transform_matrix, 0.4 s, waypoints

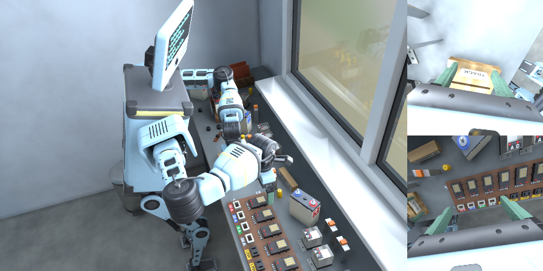R 332 -436 204, 0 0 -100, 0 -100 0, 110. L 309 -136 43, 0 0 -100, -100 0 0, 76. Base. Camera 97 -1125 1113, 7 76 -65, 96 -22 -15
right matrix: 1.000 -0.001 0.000 0.332 -0.001 -1.000 0.004 -0.436 0.000 -0.004 -1.000 0.204; gripper: 0.110
left matrix: 0.000 -1.000 0.001 0.309 -1.000 0.000 -0.005 -0.136 0.005 -0.001 -1.000 0.043; gripper: 0.076
base: 0.000 0.000 0.000

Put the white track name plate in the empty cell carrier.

right matrix: 1.000 -0.001 0.000 0.333 -0.001 -1.000 0.004 -0.436 0.000 -0.004 -1.000 0.204
left matrix: 0.000 -1.000 -0.001 0.309 -1.000 0.000 0.001 -0.136 -0.001 0.001 -1.000 0.043; gripper: 0.036
